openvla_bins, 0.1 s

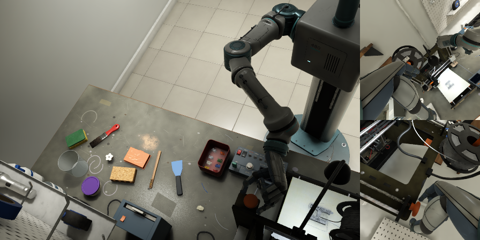R 192 211 819, -74 66 11, 51 66 -55, 27, tips 14 14 121, 16 78 123, 7 34 78, -8 30 72, -18 31 62. L 503 -1 696, 21 48 85, 53 -79 32, 93, tips 15 10 122, 21 -103 119, 4 -105 123, -13 -106 119, -28 -102 98. Camera 2063, -21 -48 -85

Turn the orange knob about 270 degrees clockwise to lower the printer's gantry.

128 128 128 124 118 110 72 128 128 128 128 128 128 128 128 128 128 128 129 128 129 130 128 128 128 128 128 128 255 128 128 128 128 128 128 128 128 128 128 128 128 128 128 128
